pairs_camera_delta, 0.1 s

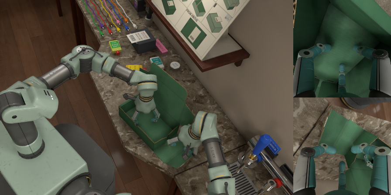R 141 193 1146, -24 44 87, -61 -76 21, 44, tips 0 -25 134, 28 16 133, -28 16 132. L -13 92 1293, -6 63 78, -21 -77 60, 66, tips 0 41 145, 35 -19 144, -37 -22 145. Base. Camera 1075, 7 -63 -77

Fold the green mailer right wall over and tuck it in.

R: position x=+24 y=+40 z=+3 rotation rx=+2.3 ry=-1.5 rz=+1.4 grip=+3 thumb thumb_x=+0 thumb_y=-6 thumb_z=-1 index index_x=+0 index_y=+0 index_z=+0 middle middle_x=+0 middle_y=+0 middle_z=+0 | L: position x=-3 y=+8 z=+12 rotation rx=+0.0 ry=-0.2 rz=+0.3 grip=+8 thumb thumb_x=+0 thumb_y=+4 thumb_z=+1 index index_x=+4 index_y=-3 index_z=+2 middle middle_x=-2 middle_y=-1 middle_z=+1 | base forward=+0 left=+0 turn_left=+0.0
